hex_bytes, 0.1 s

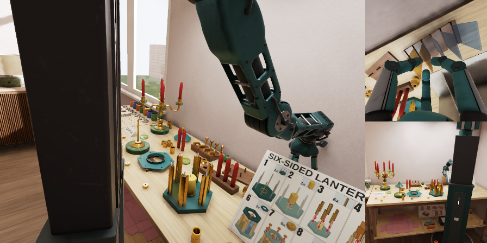R 496 397 651, 7 100 -1, -29 2 -96, 24, tips 0 -20 153, 18 10 153, -18 10 153. Base. Camera 544, 3 33 95, 100 -9 0

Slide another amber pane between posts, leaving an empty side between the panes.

7FC7FF838800800800D5B800800800800800800800800800800800800
